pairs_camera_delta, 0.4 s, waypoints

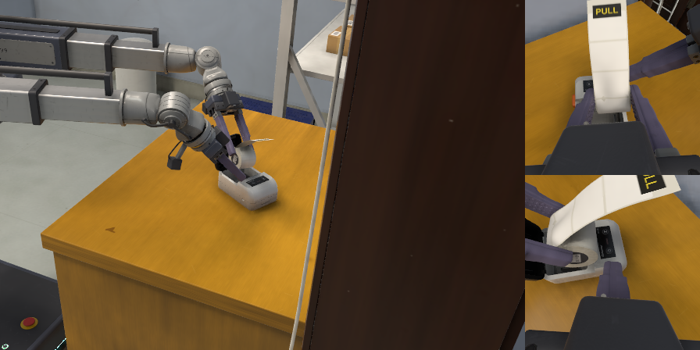R -53 0 1335, 53 55 64, 44 47 -77, 0. L -52 -61 1375, 34 91 -23, -78 14 -60, 42. Camera 795, 7 -85 -52

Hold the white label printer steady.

R: position x=+11 y=+4 z=+26 rotation rx=-0.7 ry=+0.3 rz=+8.0 | L: position x=-4 y=+6 z=+32 rotation rx=+10.6 ry=-2.0 rz=-3.0 grip=-11
